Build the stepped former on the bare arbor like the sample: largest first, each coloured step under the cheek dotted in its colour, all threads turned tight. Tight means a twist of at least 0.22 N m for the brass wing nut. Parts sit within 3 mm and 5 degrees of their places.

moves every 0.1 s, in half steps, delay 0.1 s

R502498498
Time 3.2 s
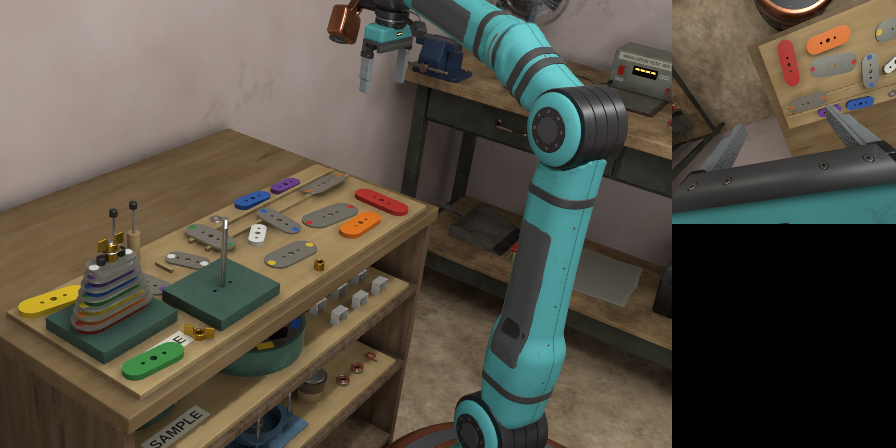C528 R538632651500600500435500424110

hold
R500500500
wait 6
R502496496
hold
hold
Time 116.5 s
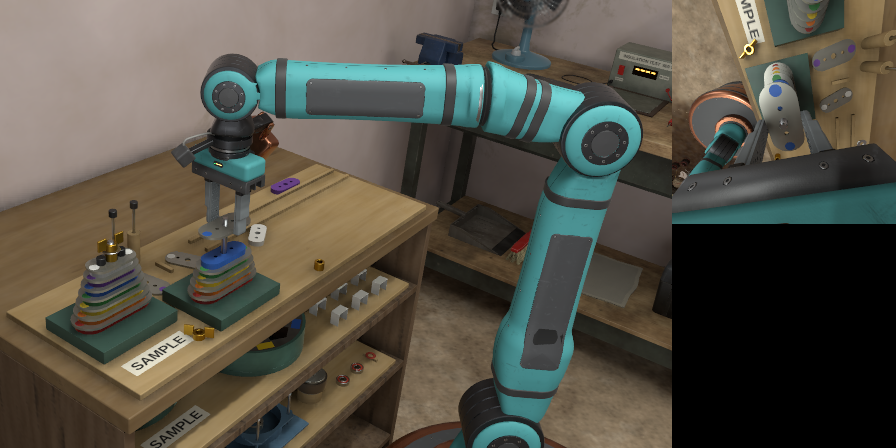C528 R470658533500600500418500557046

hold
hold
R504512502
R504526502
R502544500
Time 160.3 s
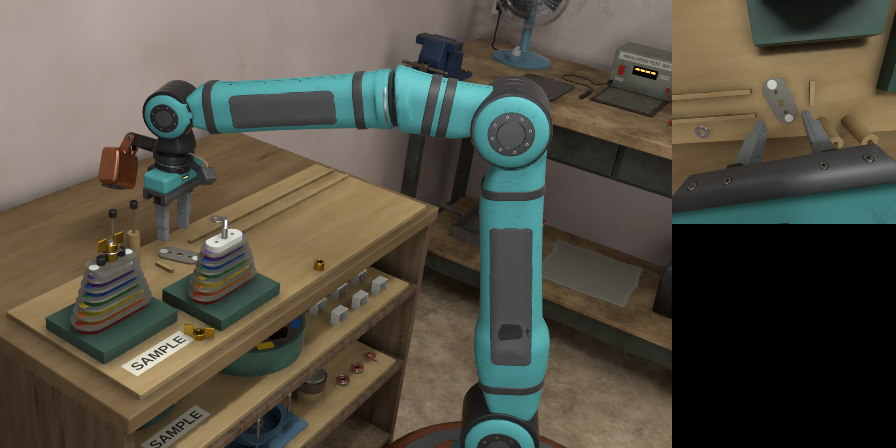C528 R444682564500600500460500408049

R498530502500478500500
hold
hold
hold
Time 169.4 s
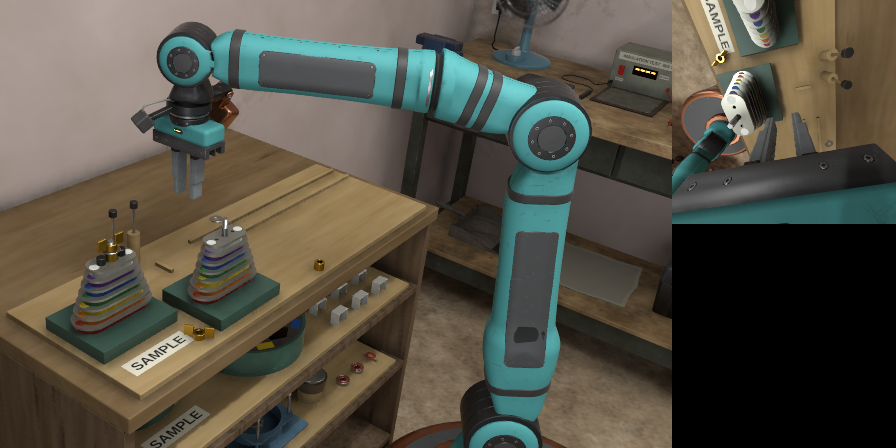C528 R450651545501600500416501554022

R396522547500494502500
R422516536
R455508520
hold
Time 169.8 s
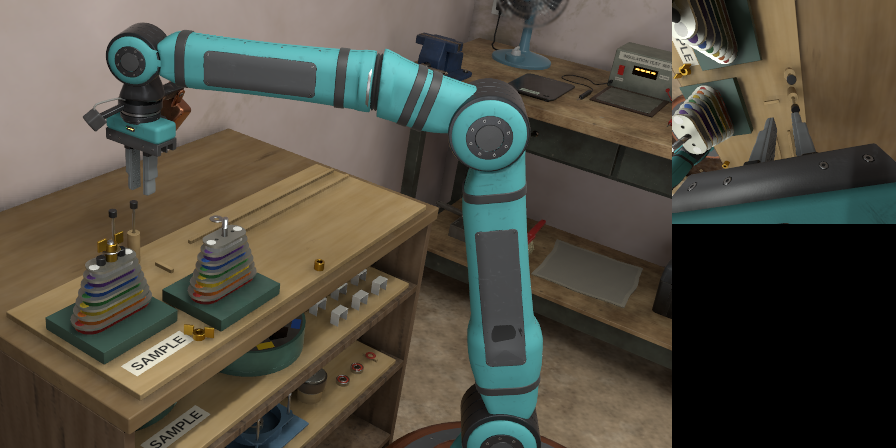C528 R431656554501600500414501551022

hold
hold
hold
R504518502
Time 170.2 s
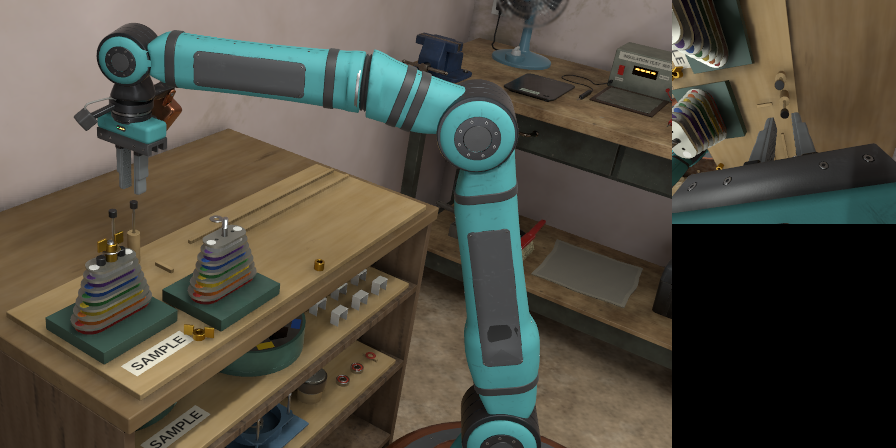C528 R428656555500600500414500551022

R504536504
R504546504
R504540504
R504526502
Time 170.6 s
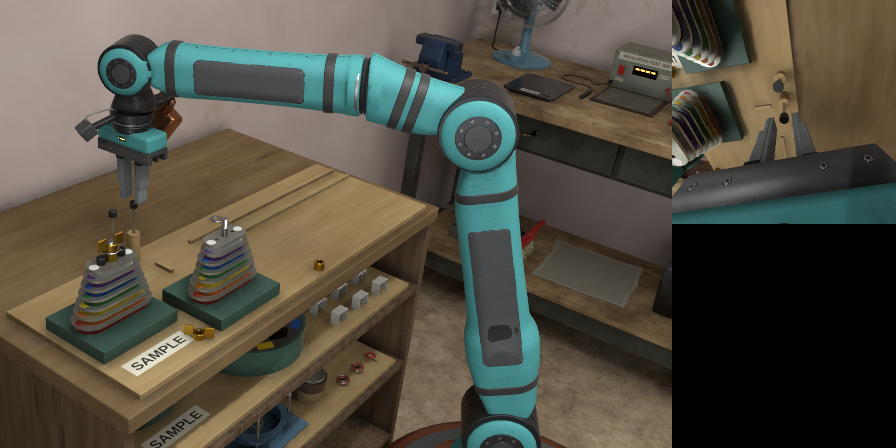C528 R428662555500600500414500551022

hold
hold
R502498500500500500478
hold
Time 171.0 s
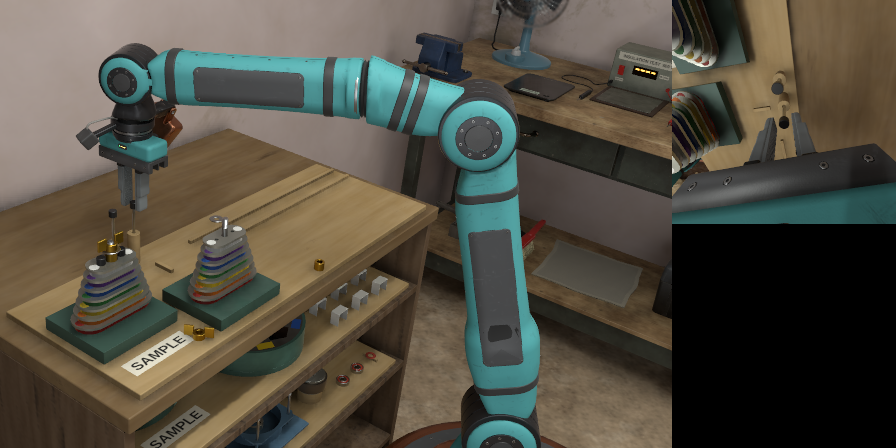C528 R429665556500600500414500551022

hold
hold
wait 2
R502476500
R502452500
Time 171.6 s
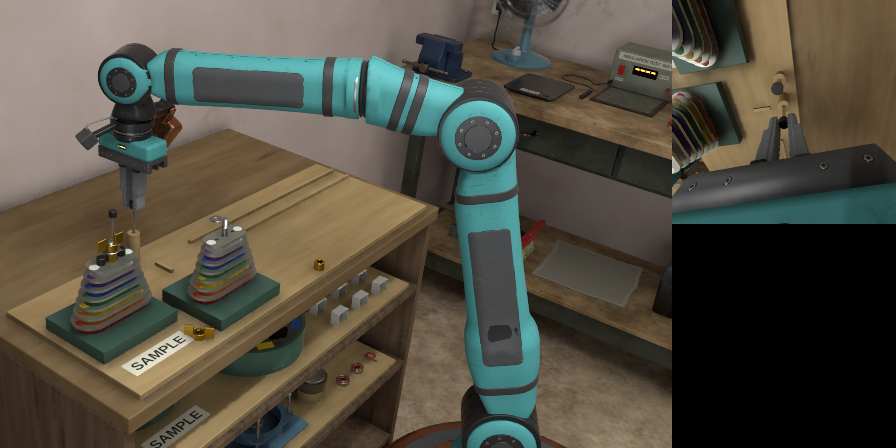C528 R429665556500600500414500551012

R502414500
R504386500
R508362498
R519354489
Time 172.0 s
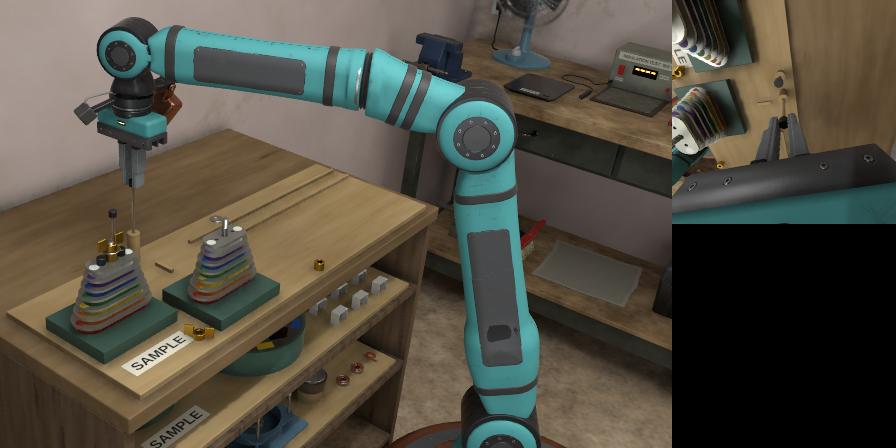C528 R428652555500600500414500551012

R552374465500502500500
R589404440500504500500
R620432420500506500500
R632446411500506500500
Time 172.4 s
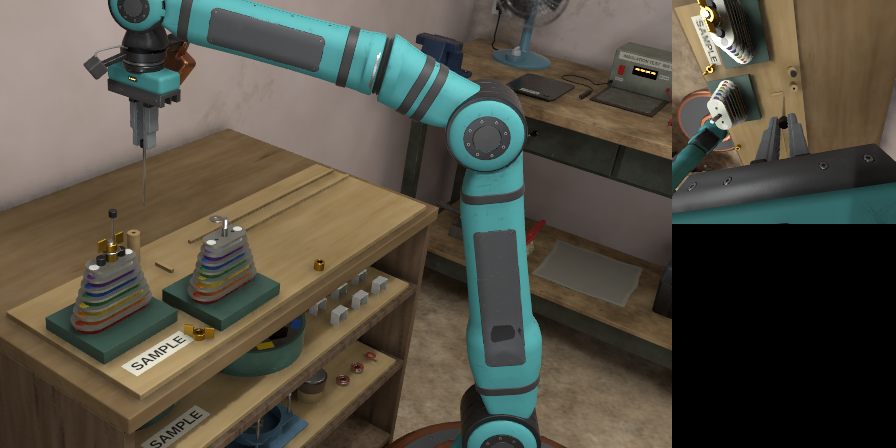C528 R437633550500600500415500552012

R630454412500506500500
R622460416500506500500
R610472425500506500500
R595490437498506500500
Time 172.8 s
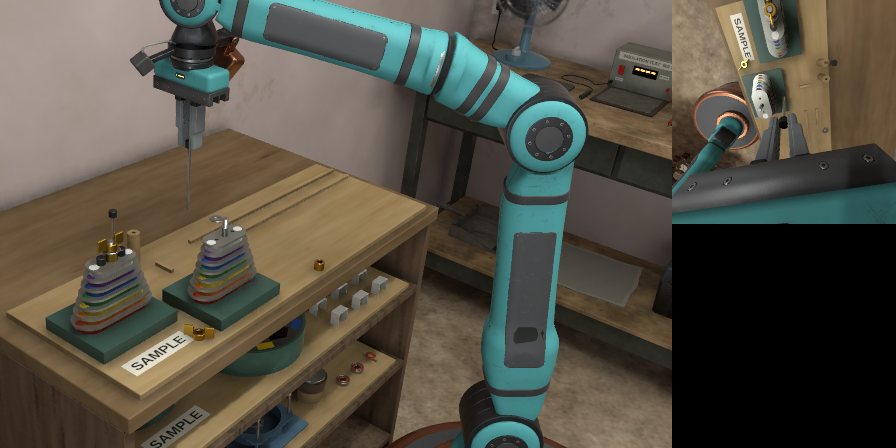C528 R457626535500600501417499555012

R568518457
R539540474
R517546489
R506540498
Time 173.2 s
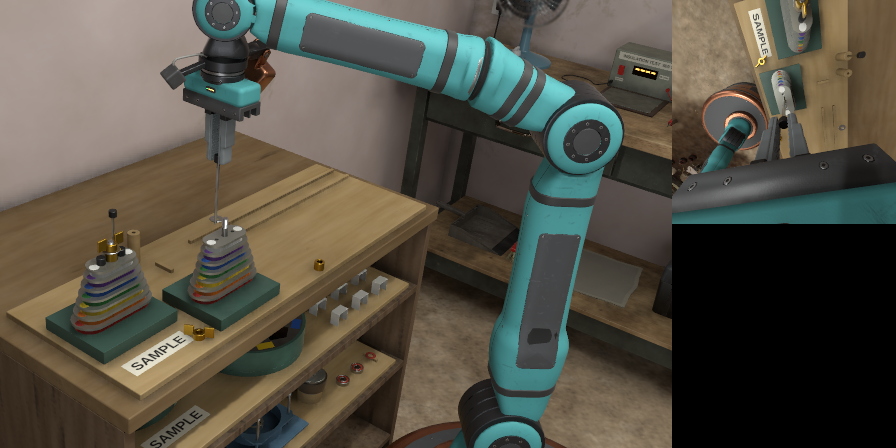C528 R467629528500600500418500557012

R504524500
hold
hold
hold
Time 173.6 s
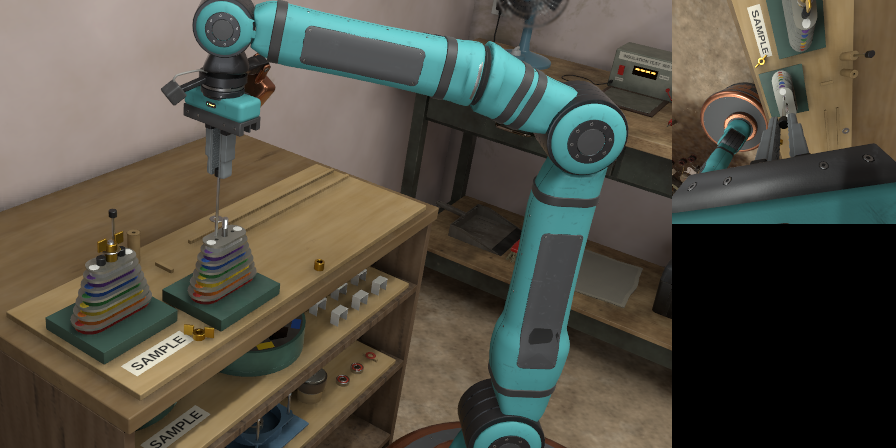C528 R467633528500600500418500557012

R502502500
R502506500
R504510500
R504512500
hold
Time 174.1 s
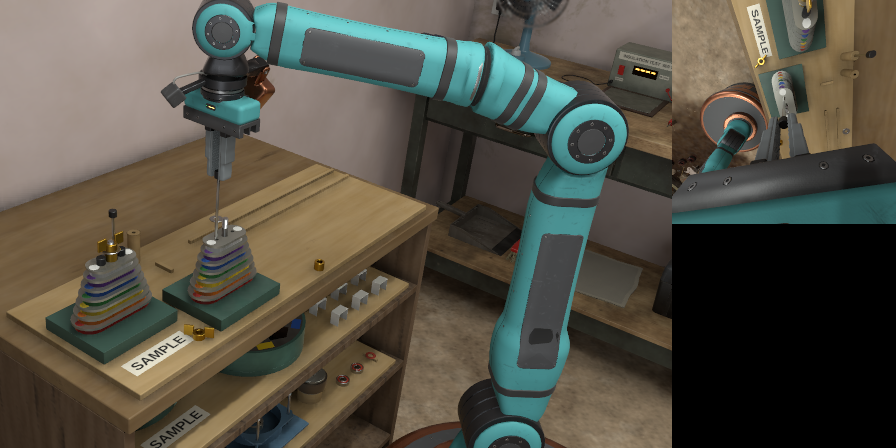C528 R467634528500600500418500557012

hold
hold
R502498500
R502492500
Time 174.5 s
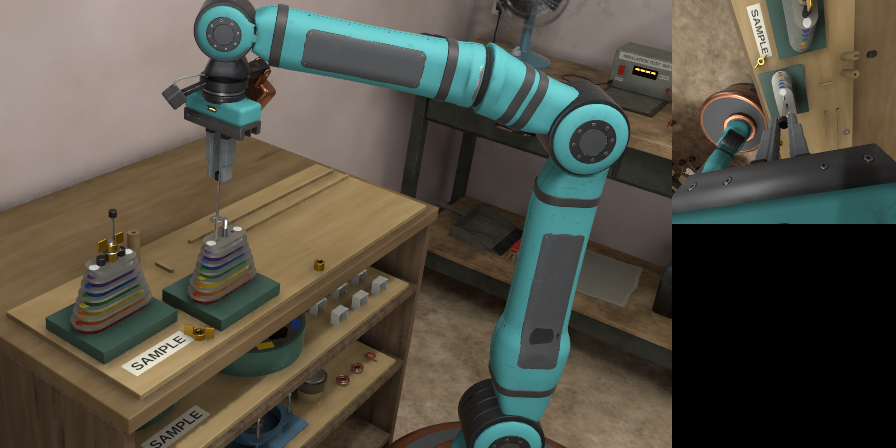C528 R468635528499600500418500557012

hold
R504498500
R504504502
R504508502
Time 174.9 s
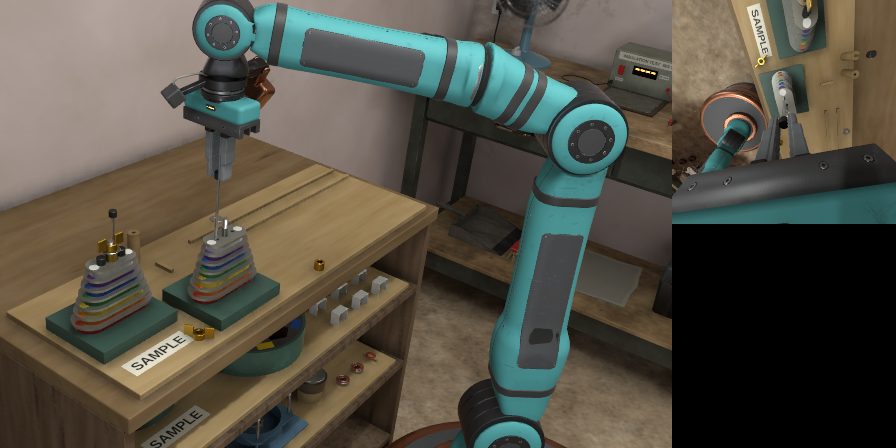C528 R467634528500600500418500557012

hold
hold
hold
hold
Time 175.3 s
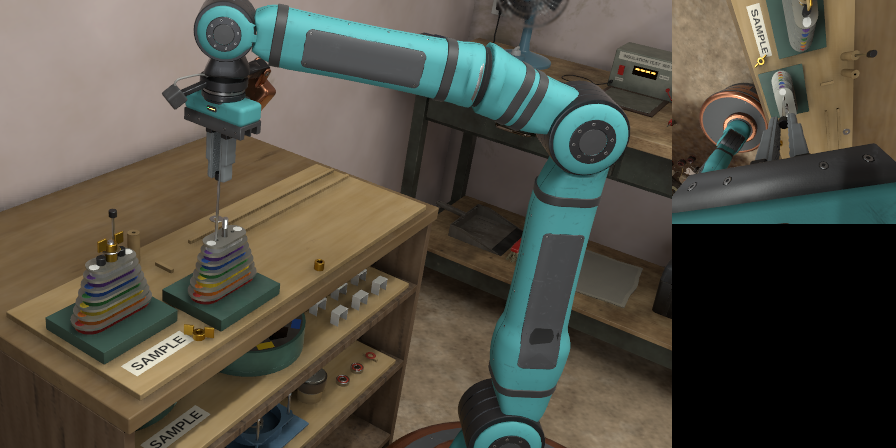C528 R468635528500600500418500557012

R502496498
R500490496
R500494496
R502498498
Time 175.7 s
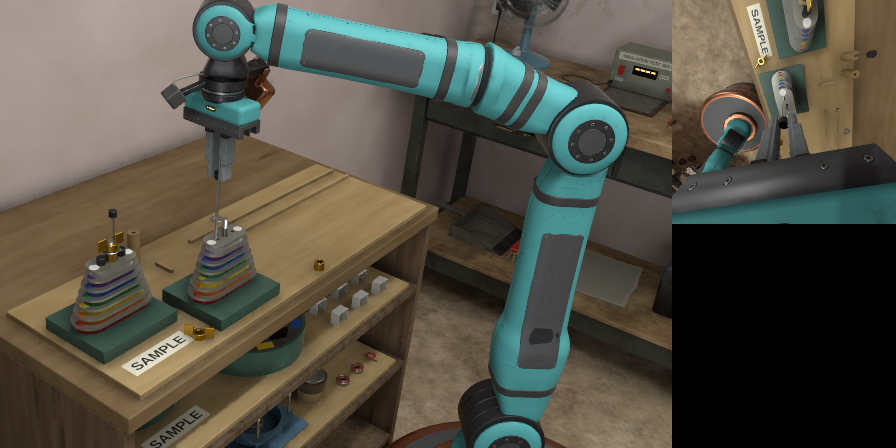C528 R467634528500600500418500557012

R504504500
R504506500
R504506500
hold
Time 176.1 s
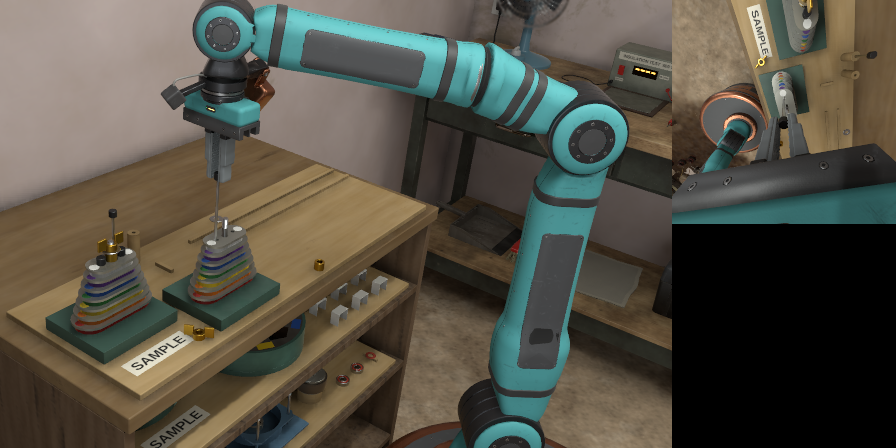C528 R467635528499600500418500557013

hold
R504496504
R506490506
R506492506
R506498504
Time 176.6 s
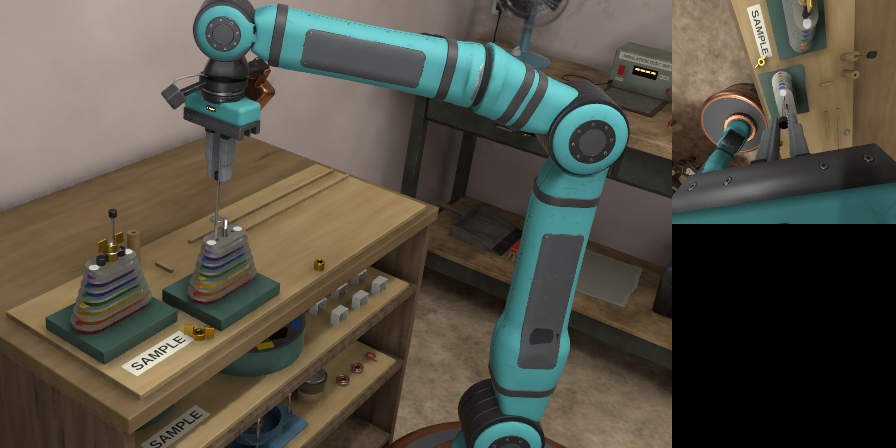C528 R467634528500600500418500557013

R504504502
R504508502
hold
hold
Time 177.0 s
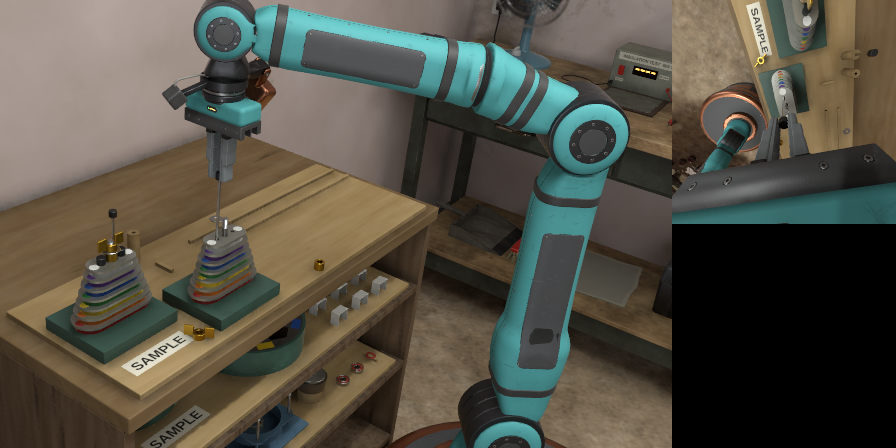C528 R468635529500600500418500557013

hold
hold
R502514500
R502534498
R502554498
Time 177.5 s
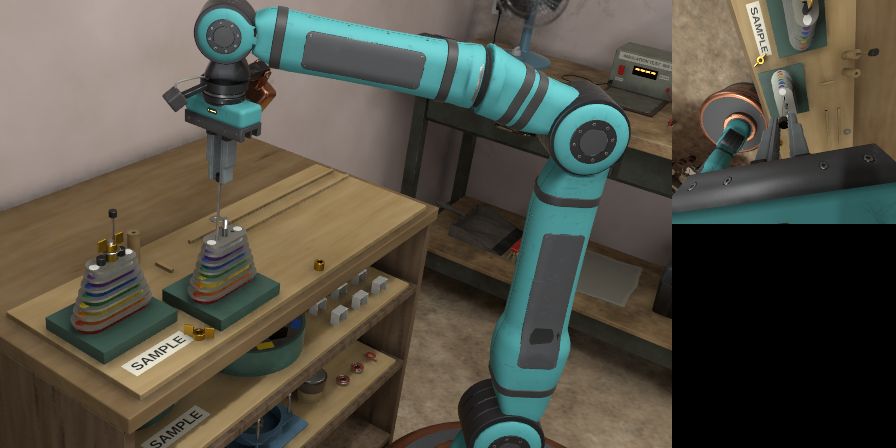C528 R468636529500600500418500557013

R502564498
R502568500
R504572500
R504572502
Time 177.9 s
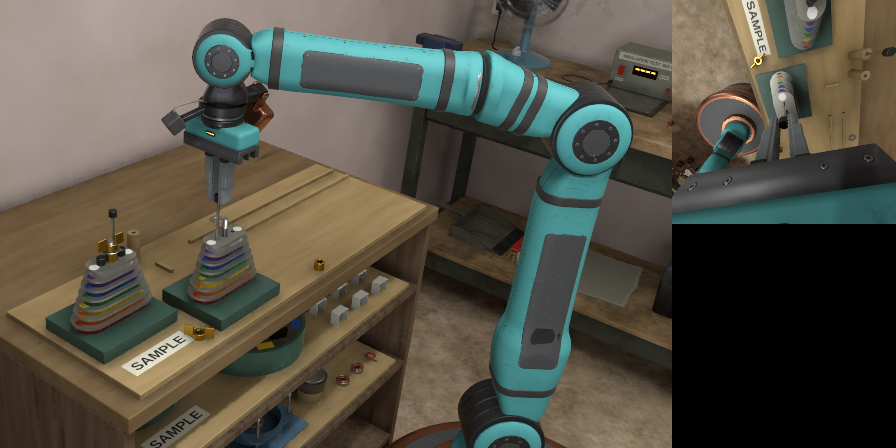C528 R468646528500600500418500557013

R504570500
R502560500
R502546500
R502528500
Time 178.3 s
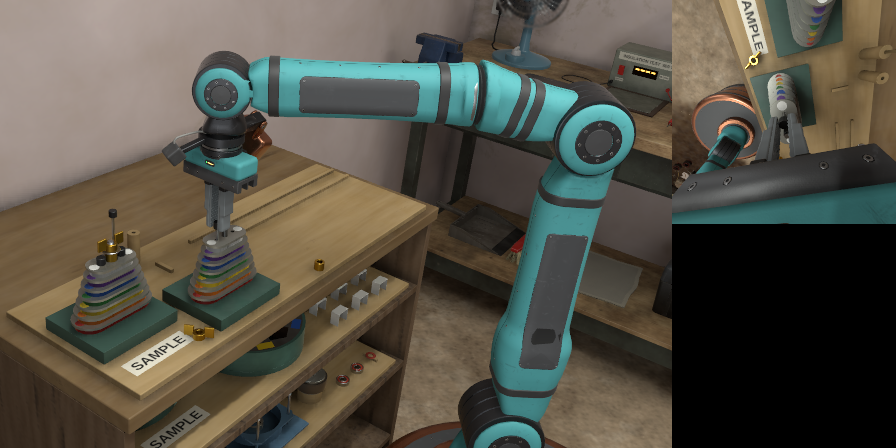C528 R468658528500600500418500557013

R504512500500500500510
R504504500500500500509
hold
R502498502
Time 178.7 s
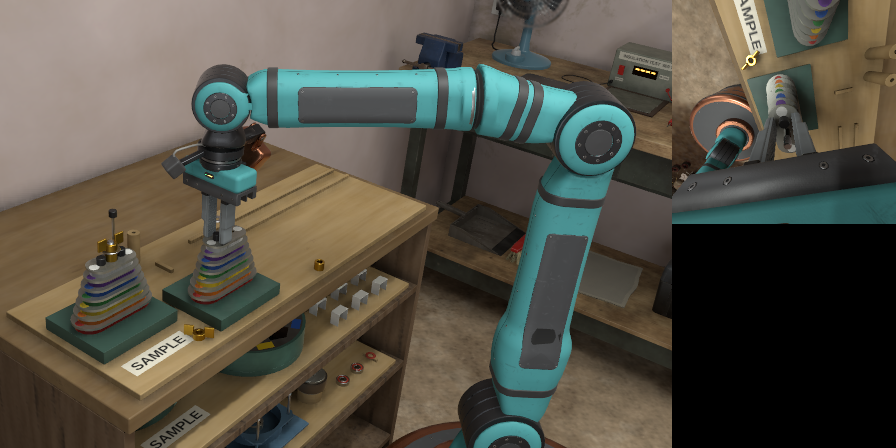C528 R468661528500600500418500557022

hold
hold
hold
R504476500
R498456500
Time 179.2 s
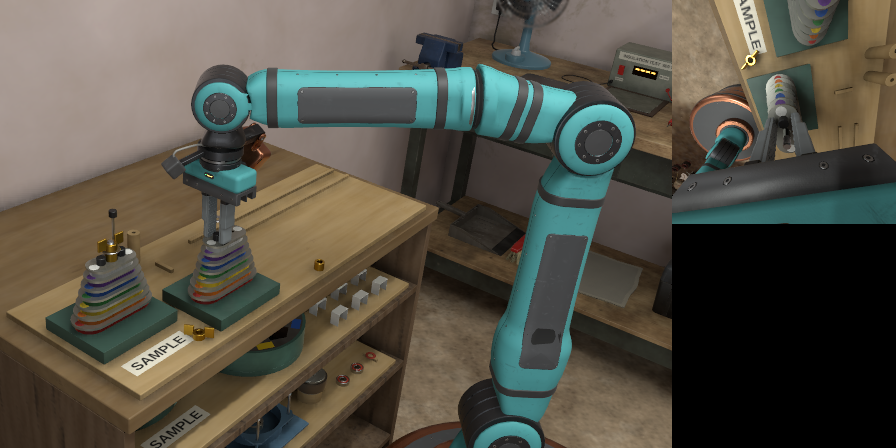C528 R468661529500600500418500557022

R476438509
R447438521500498500500
R408460537500496500500
R378486548500494500500
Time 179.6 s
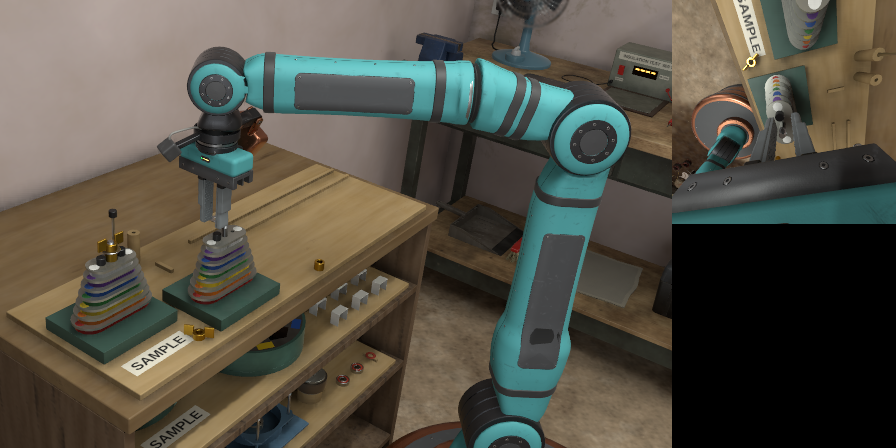C528 R464654530500600500418500557022

R358508553500492500500
R355518557
R361520555500494500500
R374518550500494502500
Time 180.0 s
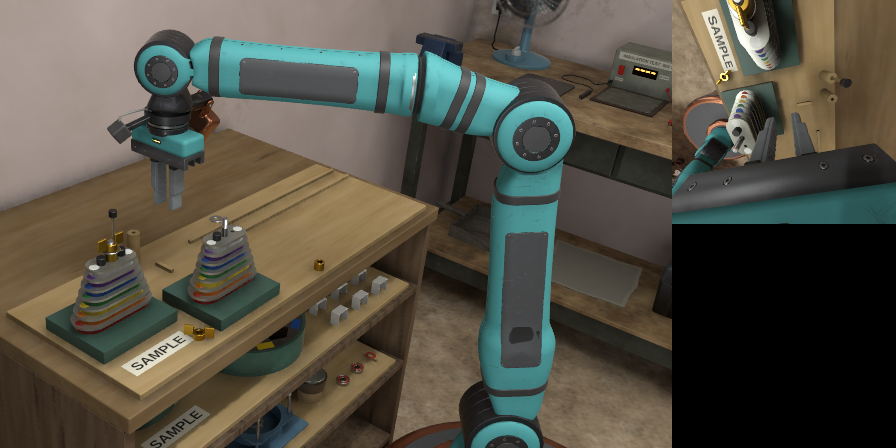C528 R443653538501600500416501554022

R398514541
R425510530502496502500
R457504518
hold
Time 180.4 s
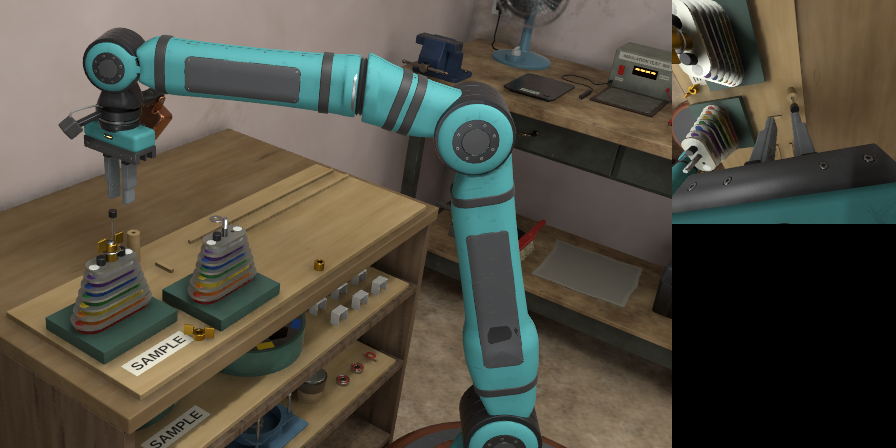C528 R425656545501600500414501551022

hold
R502496500
hold
hold
R502518500
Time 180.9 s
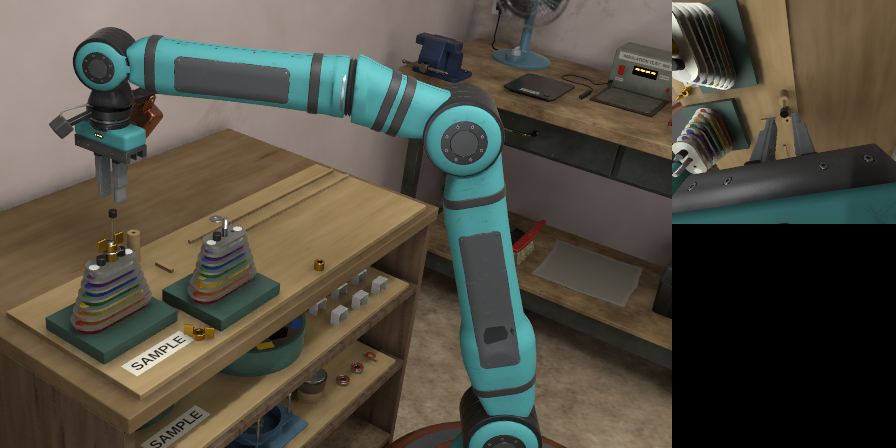C528 R422656546500600500414500551022

R502536502
R502546502
R502540502
R504526500
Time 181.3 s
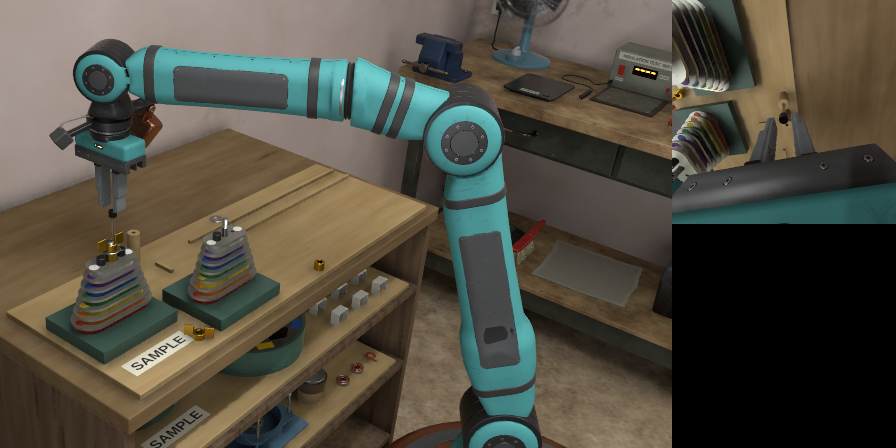C528 R422662546500600500414500551022

hold
hold
R502498500500500500479
hold
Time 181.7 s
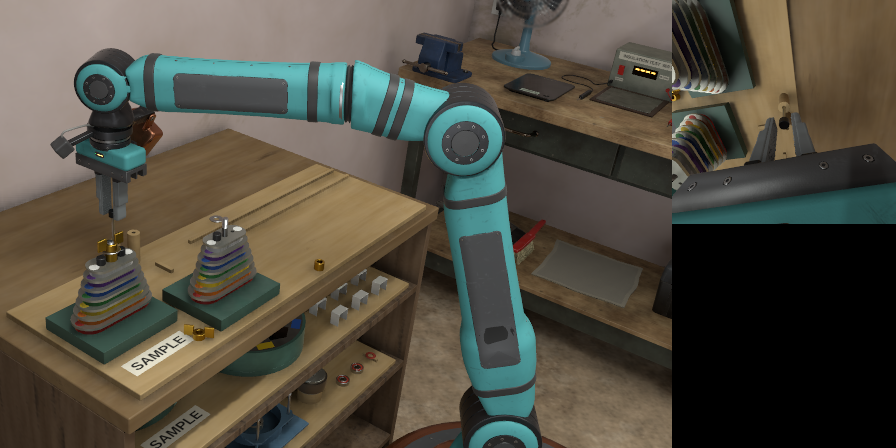C528 R422665546500600500414500551022

hold
hold
hold
hold
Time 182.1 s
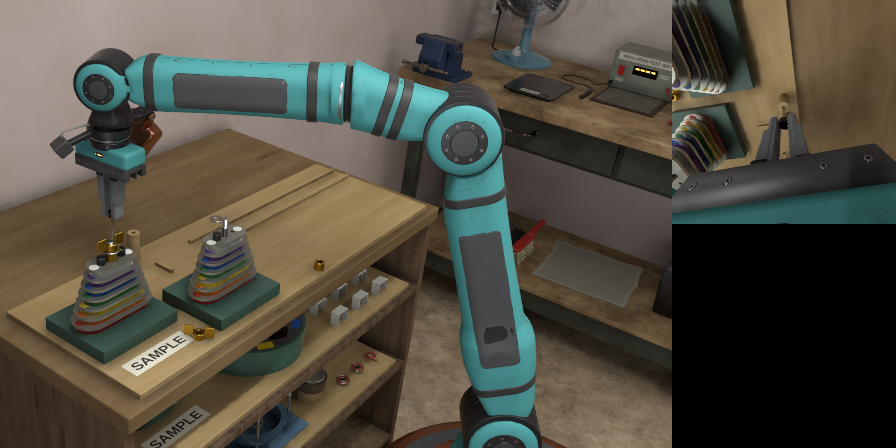C528 R422665546500600500414500551012

R504476500
R504450500
R504410500
R504382500
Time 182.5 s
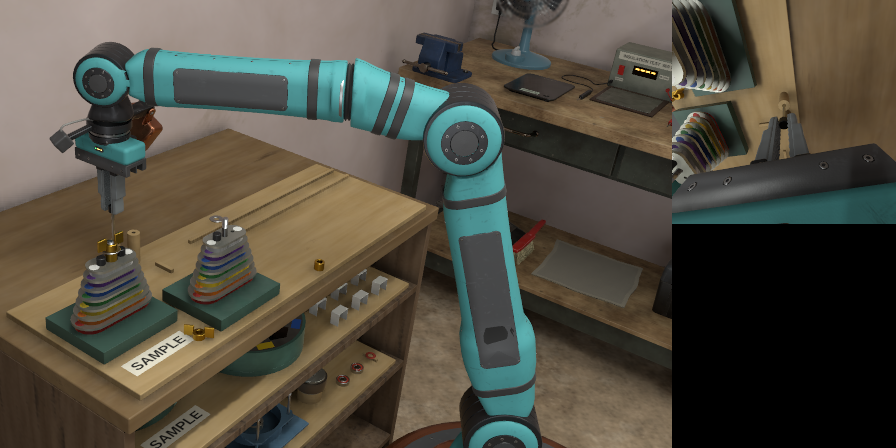C528 R422661546500600500414500551012

R518362497
R538360494
R579380486498504500500
R621410478
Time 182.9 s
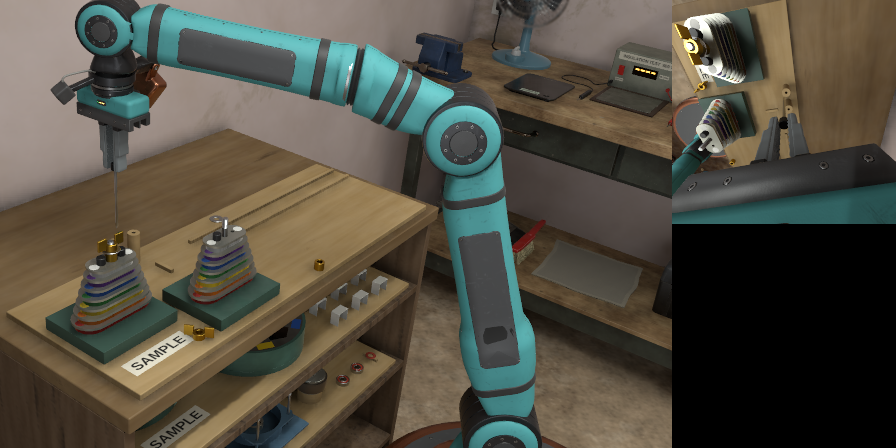C528 R425640545500600500414500551013

R649434473500506500500
R661446470500506500500
R659452470500506500500
R651456471500506500500
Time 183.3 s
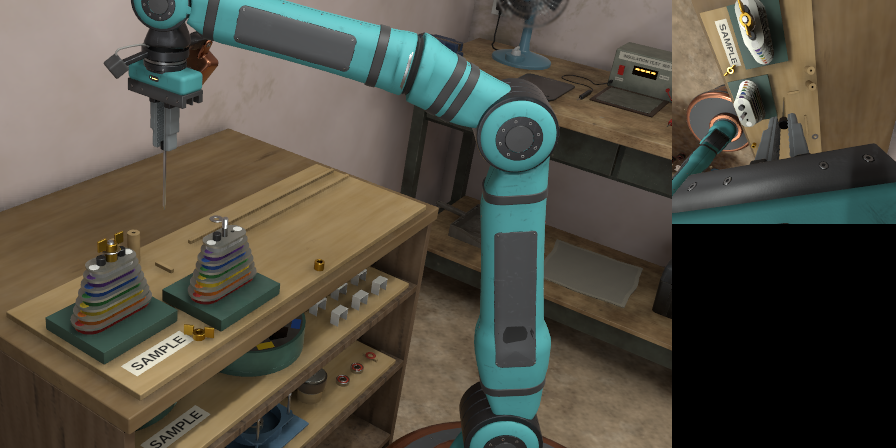C528 R447629541500600500416500554013

R639468473500506500500
R619486476
R583516484500504498500
R550540492
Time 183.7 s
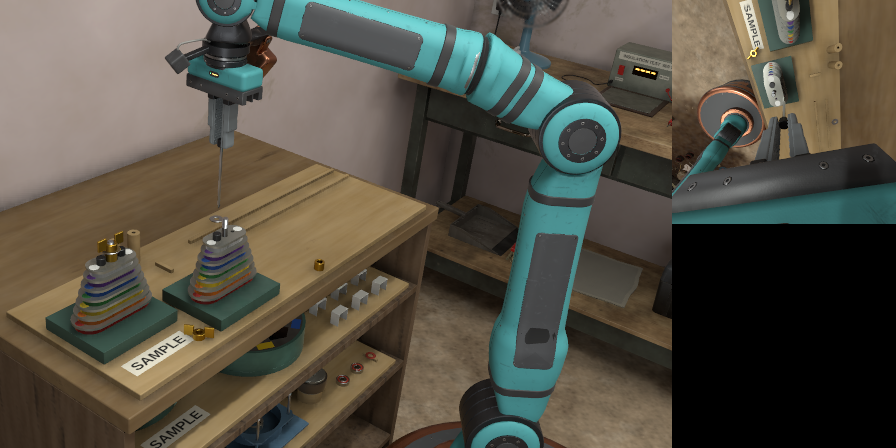C528 R469625537499600500418499557013

R522550497
R508542500
R504524500
hold
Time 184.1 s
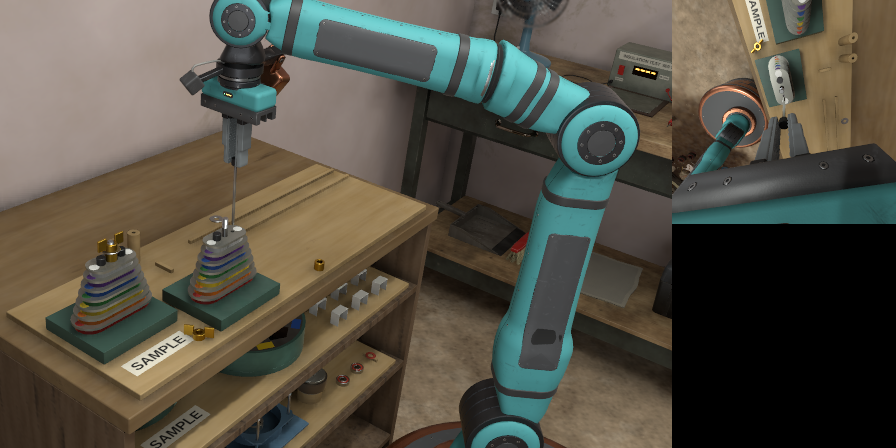C528 R473632536500600500418500557013

R504502500
hold
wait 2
R502502500
R502506500
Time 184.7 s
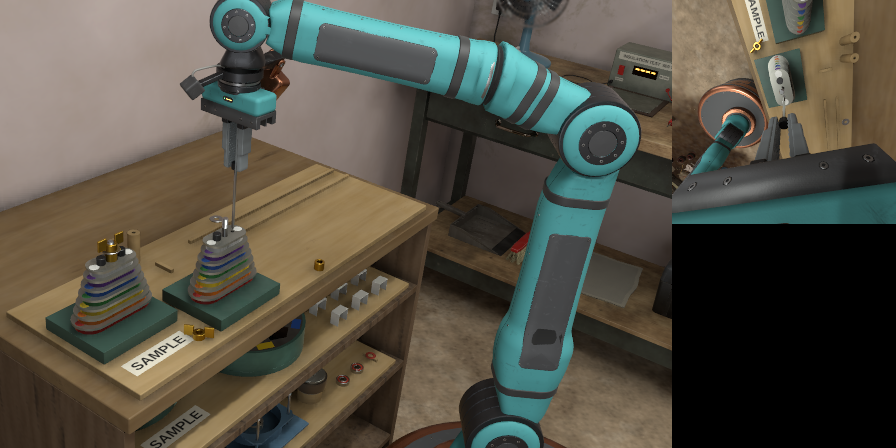C528 R473633536500600500418500557013

R502510498
R502512498
hold
hold
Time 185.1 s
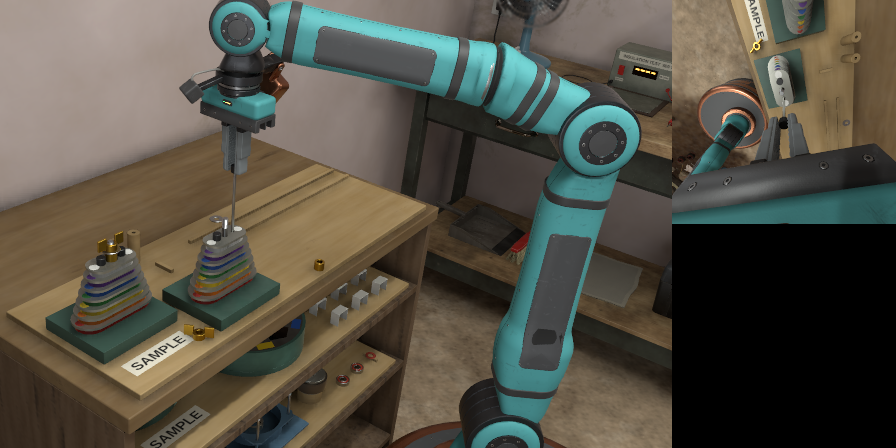C528 R473635536500600500418500557013

hold
hold
R504514500
R504534500
R504554500
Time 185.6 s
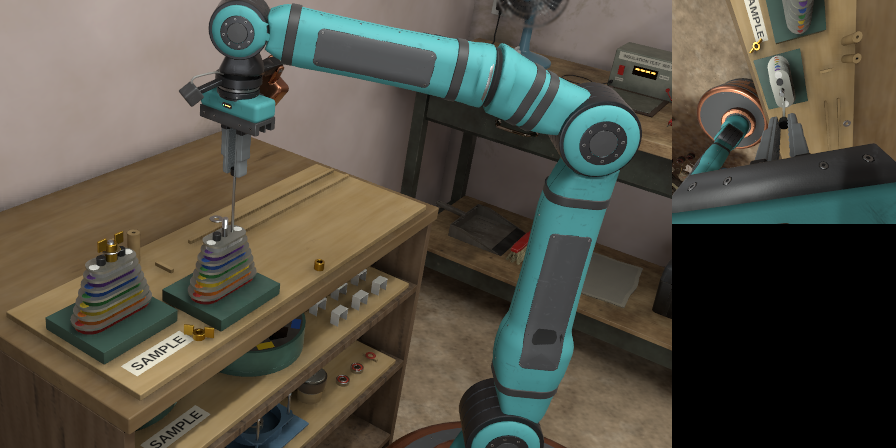C528 R473636536500600500418500557013

R504564502
R502570502
R504572500
R504572500
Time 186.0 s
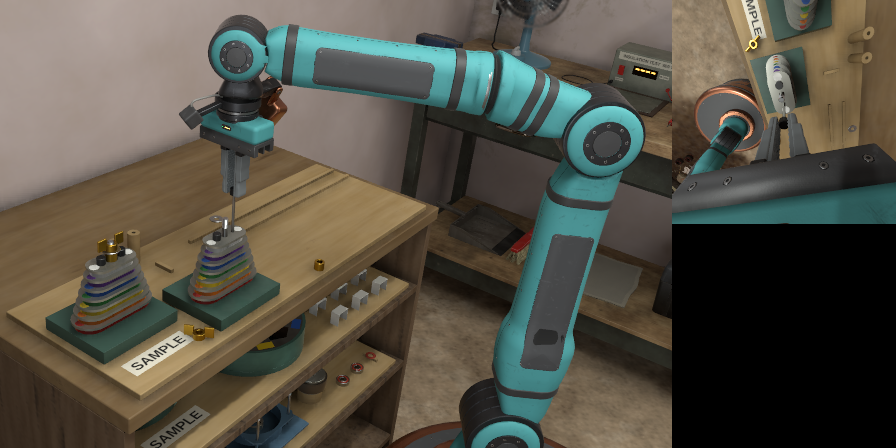C528 R473646536500600500418500557013

R504568500
R502558500
R502546500
R502528500
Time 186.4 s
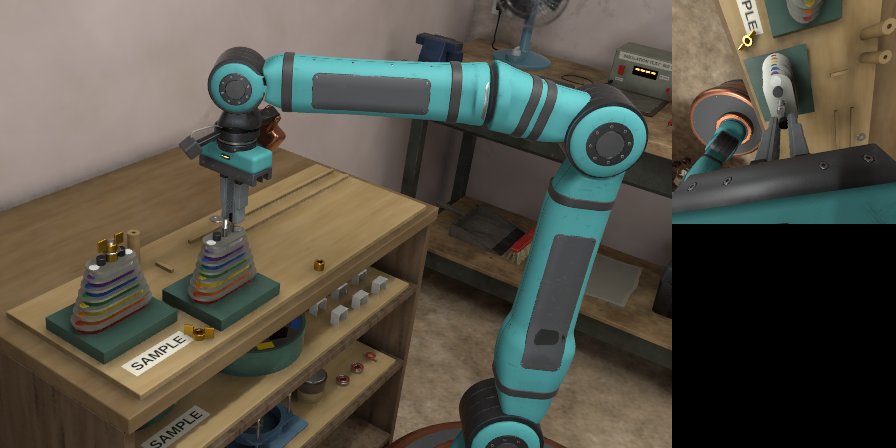C528 R473657536500600500418500557013

R504514500500500500510
R502504500500500502509
R502500500
hold
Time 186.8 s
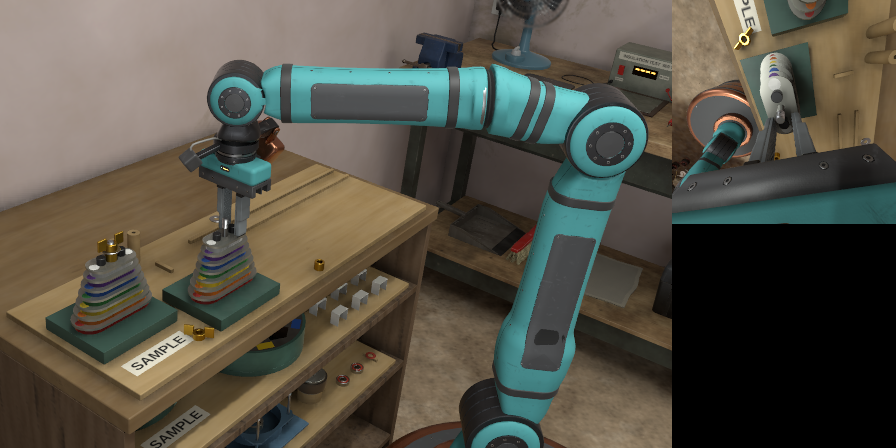C528 R473661536500600500418500557022

hold
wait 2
R504480500
R506462502500500500505
R521448513500498500500
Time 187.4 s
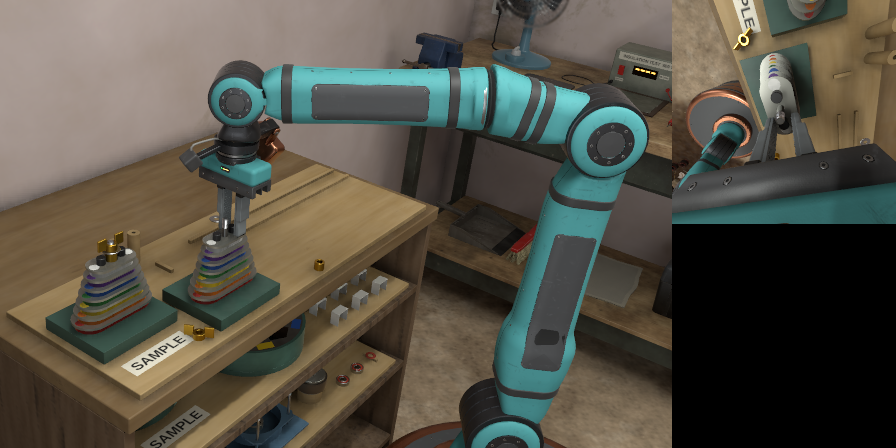C528 R473661536500600500418500557022

R537454526
R564492545500496500500
R585536558500496500500
R599568567500494500500
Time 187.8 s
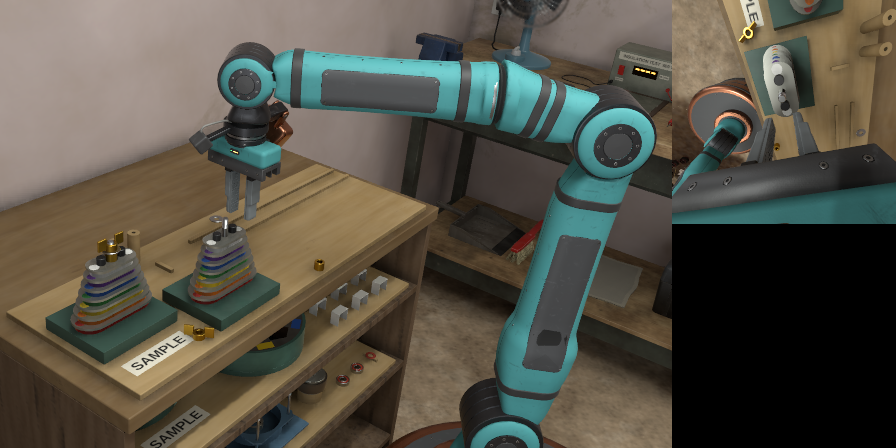C528 R477655539500600500417500556027

R604582571
R606584571500494500500
R603584569
R597578565502494500500
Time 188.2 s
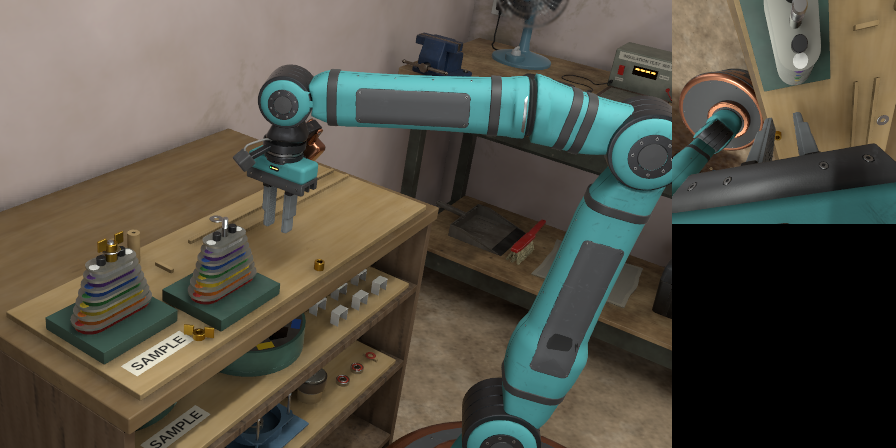C528 R493667550500600499416500554027

R587570558
R568556547502496500500
R552542536
R531524521
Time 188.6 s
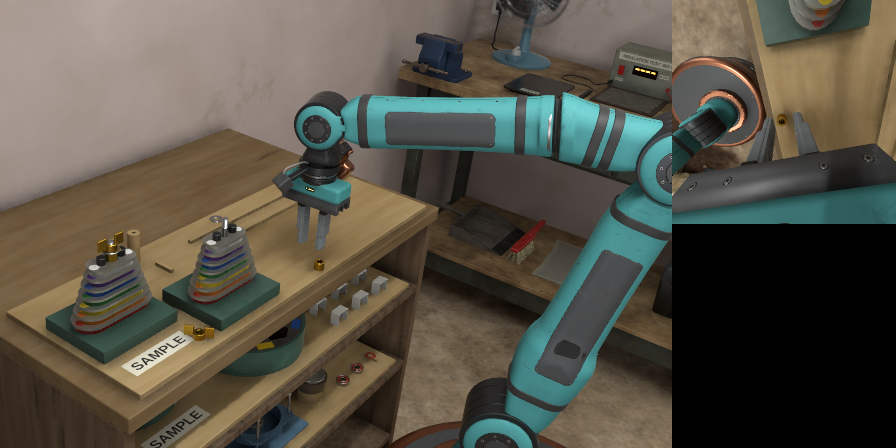C528 R507679560500600499414500552027

hold
hold
hold
hold
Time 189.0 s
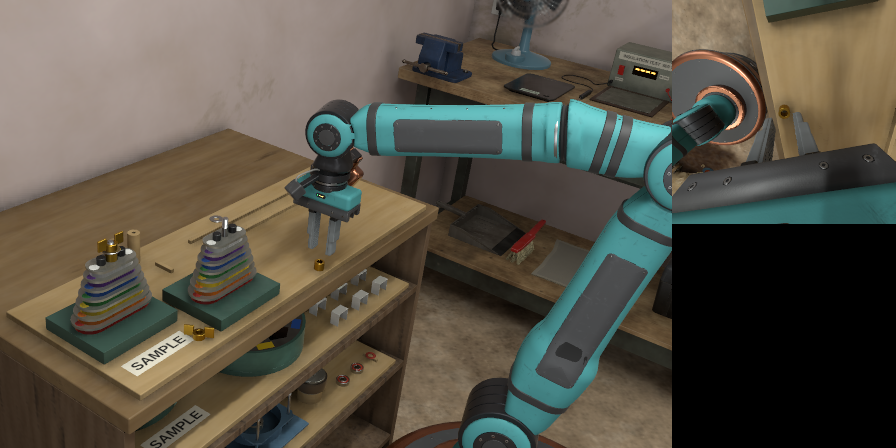C528 R511682563500600500414500551027

hold
hold
hold
R500498498
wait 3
R502520500
R502538500
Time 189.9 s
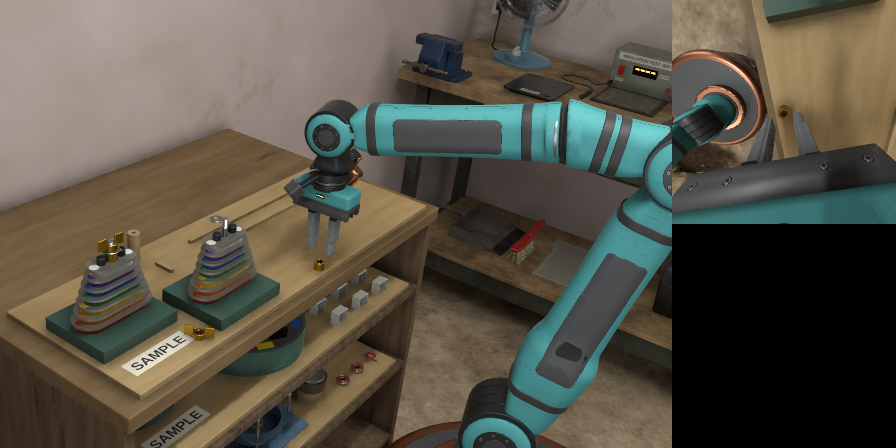C528 R511682563500600500414500551027

R502548500
R502542498
R502526498
hold
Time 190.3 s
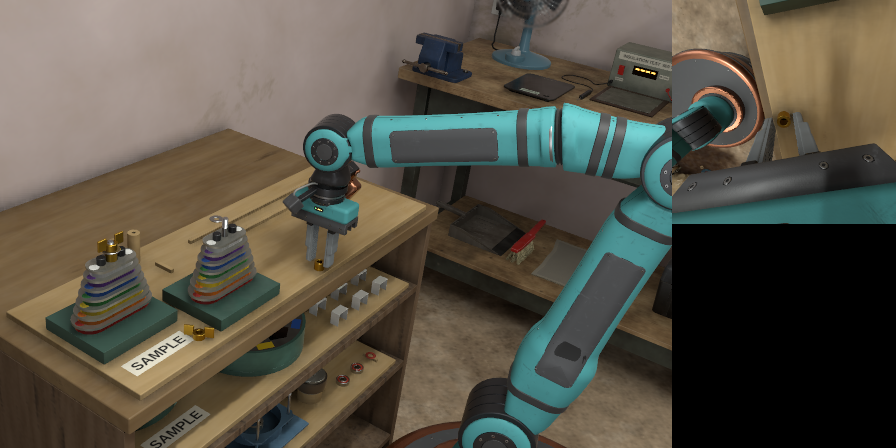C528 R511689563500600500414500551027

hold
R500500500500500500474
hold
hold
